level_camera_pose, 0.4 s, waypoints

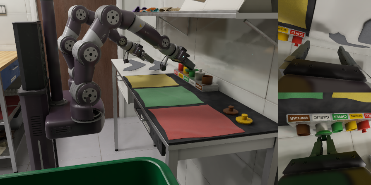R 259 250 1204, 72 57 40, -49 1 87, 18. L 53 274 1509, 72 58 39, -48 0 88, 94. Base. Camera 1208, 0 31 95, 100 0 0
R565562551572557540451501587018 L513568627572558539452500588094 B500500500

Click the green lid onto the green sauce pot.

R569563570568556547443501582000
